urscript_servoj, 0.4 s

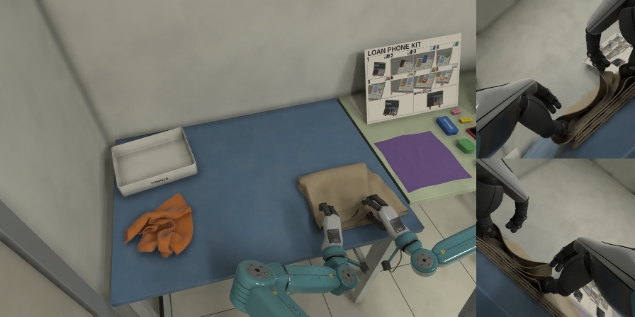R joints 83 32 -116 115 -37 -86 114, 571 -81 846, 81 12 -57, 57 9 82, 27, tips 15 26 124, 21 68 125, 4 68 125. L joints 86 28 -118 111 -33 -86 116, 583 61 847, 81 -13 -58, -57 9 -82, 27, tips 15 -26 124, 21 -68 125, 4 -68 125. Torso joints 203. Base. Camera 78 415 1781, 66 -11 -75, -23 -97 -6
servoj([1.4482, 0.5657, -2.0172, 2.0069, -0.6481, -1.5012, 1.9810]) # right
rq_move(183) # right
set_thumb([0.015, 0.026, 0.124]) # right
set_index([0.021, 0.068, 0.125]) # right
set_middle([0.004, 0.068, 0.125]) # right
servoj([1.5018, 0.4818, -2.0512, 1.9457, -0.5807, -1.5084, 2.0179]) # left
rq_move(184) # left
set_thumb([0.015, -0.026, 0.124]) # left
set_index([0.021, -0.068, 0.125]) # left
set_middle([0.004, -0.068, 0.125]) # left
set_torso([0.203])
set_base([0.000, 0.000, 0.0000])

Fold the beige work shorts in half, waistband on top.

servoj([1.4338, 0.5730, -2.0215, 2.0532, -0.6658, -1.5395, 1.9569]) # right
set_thumb([0.015, 0.025, 0.124]) # right
set_index([0.021, 0.067, 0.125]) # right
servoj([1.5069, 0.4839, -2.0749, 1.9942, -0.5871, -1.5574, 2.0099]) # left
rq_move(186) # left
set_torso([0.202])
